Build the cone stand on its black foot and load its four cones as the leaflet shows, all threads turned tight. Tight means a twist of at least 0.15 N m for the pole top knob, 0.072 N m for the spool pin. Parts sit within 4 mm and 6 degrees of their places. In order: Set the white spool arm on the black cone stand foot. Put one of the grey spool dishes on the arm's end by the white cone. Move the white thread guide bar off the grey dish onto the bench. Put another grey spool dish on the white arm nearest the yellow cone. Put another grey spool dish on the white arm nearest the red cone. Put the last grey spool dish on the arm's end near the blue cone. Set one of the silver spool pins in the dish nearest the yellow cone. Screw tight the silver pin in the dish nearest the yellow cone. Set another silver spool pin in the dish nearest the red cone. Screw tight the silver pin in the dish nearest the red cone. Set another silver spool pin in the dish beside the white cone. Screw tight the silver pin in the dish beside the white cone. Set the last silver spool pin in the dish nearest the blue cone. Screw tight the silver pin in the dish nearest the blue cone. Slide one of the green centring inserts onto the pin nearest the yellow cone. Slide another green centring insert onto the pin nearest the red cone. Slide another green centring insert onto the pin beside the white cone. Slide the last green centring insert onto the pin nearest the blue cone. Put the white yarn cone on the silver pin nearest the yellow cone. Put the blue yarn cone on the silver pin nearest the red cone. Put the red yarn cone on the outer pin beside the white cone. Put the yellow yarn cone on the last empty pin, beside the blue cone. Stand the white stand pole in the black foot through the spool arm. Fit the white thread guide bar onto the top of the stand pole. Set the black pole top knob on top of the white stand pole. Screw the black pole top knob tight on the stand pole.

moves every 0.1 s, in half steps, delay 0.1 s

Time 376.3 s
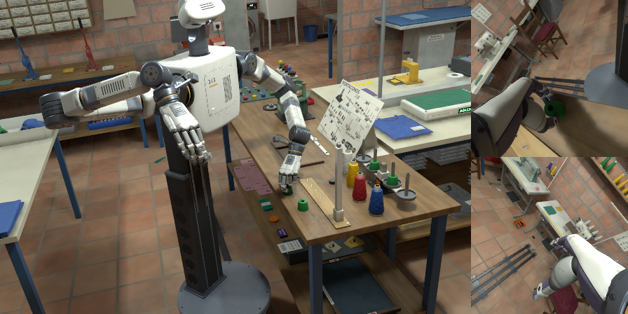C526 R457624523500600500558500419096t515488623i521606624m504606625r487607622l472604602e362597554 L531735653500600500554500584031t515479624i524433625m506432625r490459565l479461558e542660748

L500492500r500500497l501499497
L500476500m500506498r500500497
L500464500l500500498
L500462500i499506499r500500497l500500498
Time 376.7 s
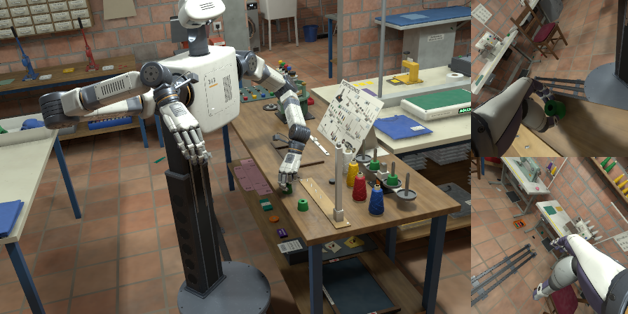C526 R457624523500600500558500419096t515488623i521606624m504606625r487607622l472604602e362597554 L531731653500600500554500584030t515478624i524433625m506432625r490459561l479460555e543658749

L500472500t501488498l500500498
Lr500500497l500499498
L502496500t501487498r499499497l500499498
Lt501487497
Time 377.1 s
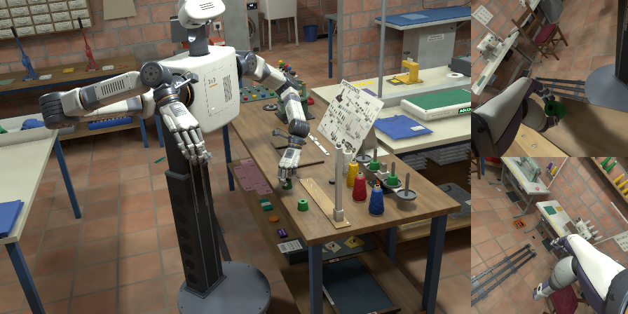C526 R457624523500600500558500419096t515488623i521606624m504606625r487607622l472604602e362597554 L531728653500600500554500584030t515478624i524433625m507432625r491459559l479460553e544656749

Lm499507498l500499499
L502498502t501486497i499507498r500499499l500499499
L513482506500496500500
L527464511500492500500r500499499
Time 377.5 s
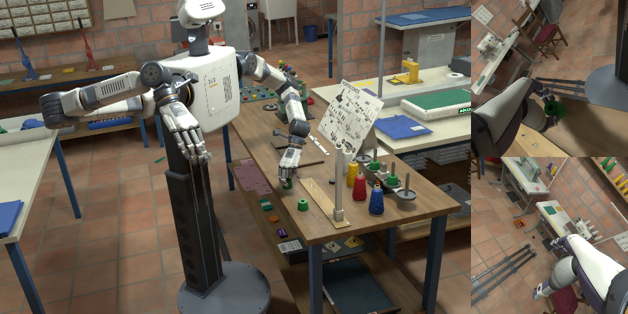C526 R457624523500600500558500419096t515488623i521606624m504606625r487607622l472604602e362597554 L532727653500600500553500585030t515478624i524433625m506432625r490458557l478459551e544655750

L544442518500488500500r500499499
L557426522500486500500t501485497
L566416526500484500500
L570412528500482500500
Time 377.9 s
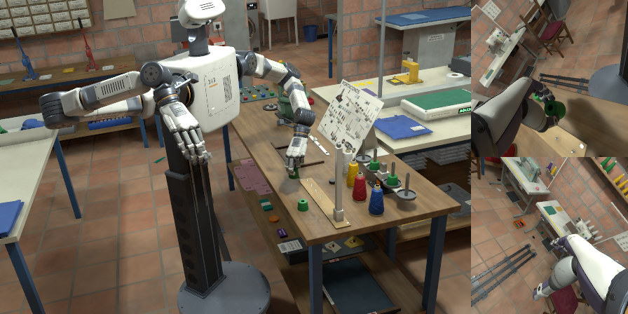C526 R457624523500600500558500419096t515488623i521606624m504606625r487607622l472604602e362597554 L543713657500600500545500589030t515478624i524433625m506432626r490457556l478458551e549642755

L570412528500482500500
L575416529500482500500
L583430531500480500500
L594444537500476500500
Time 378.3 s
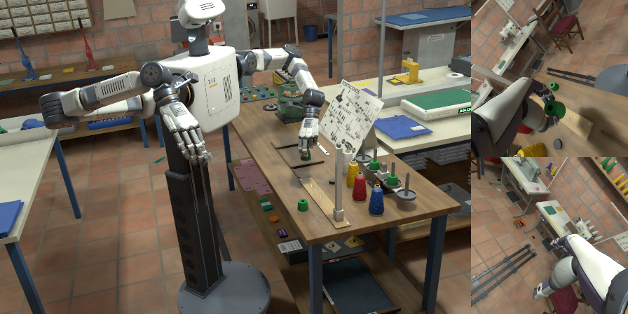C526 R457624523500600500558500419096t515488623i521606624m504606625r487607622l472604602e362597554 L557697663500600500534500594030t515478624i524433625m506432626r490457556l478458551e551621759

L603468540500474500500
L608486543500472498500
L610496542500472498500
L610498544500472498500
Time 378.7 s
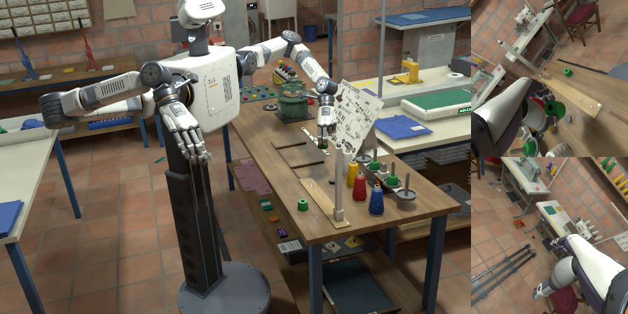C526 R457624523500600500558500419096t515488623i521606624m504606625r487607622l472604602e362597554 L578693671501600500516500599030t515478624i524433625m506432626r490457556l478458551e551610760

L610500542500474500500
L608502543502472500500
L610502542502472500500
L608500543502472498500
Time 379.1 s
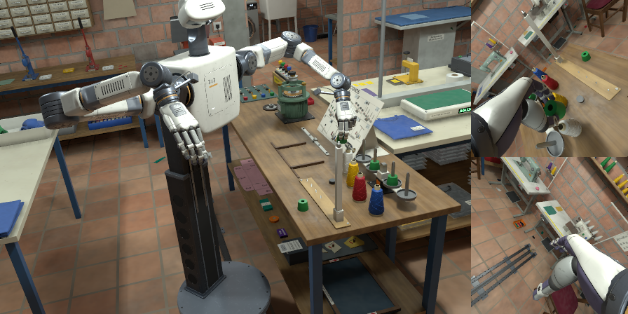C526 R457624523500600500558500419096t515488623i521606624m504606625r487607622l472604602e362597554 L599693679501600500497500600030t515478624i524433625m506432626r490457556l478458551e551613760

L603500540500474498500
L594500537500476498500
L575502531500482498500
L555500520502486498500
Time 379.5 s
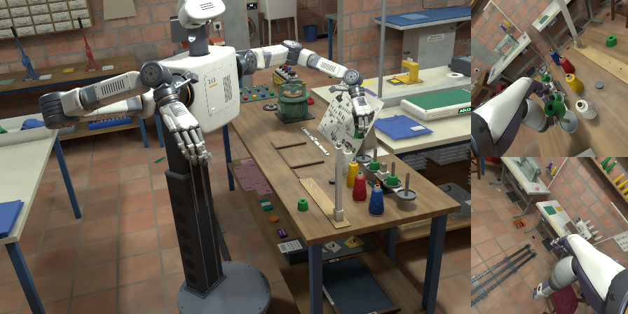C526 R457624523500600500558500419096t515488623i521606624m504606625r487607622l472604602e362597554 L617693687501600500482500598030t515478624i524433625m506432626r490457556l478458551e553623758

L530498511
hold
hold
hold
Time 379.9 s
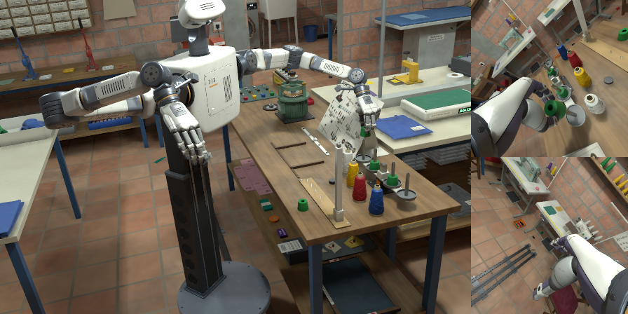C526 R457624523500600500558500419096t515488623i521606624m504606625r487607622l472604602e362597554 L621693688502600501478500598030t515478624i524433625m506432626r490457556l478458551e553625757

hold
L500502500
hold
hold
hold
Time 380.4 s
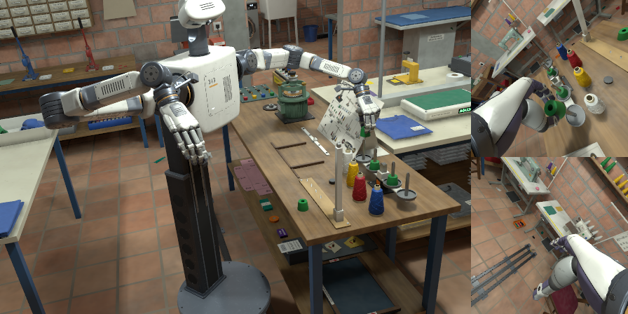C526 R457624523500600500558500419096t515488623i521606624m504606625r487607622l472604602e362597554 L621693688502600501478500598030t515478624i524433625m506432626r490457556l478458551e553625757

L496512501t500485497m501507498
L492526501498500498500
L492536500
L498538498
L500546500
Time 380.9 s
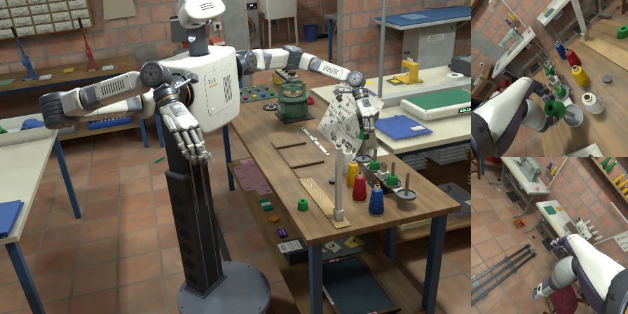C526 R457624523500600500558500419096t515488623i521606624m504606625r487607622l472604602e362597554 L620698688503600500478501598030t514478624i524433625m507432626r490457556l478458551e553627757

L500556500
L500566500
L502568500
L500568500
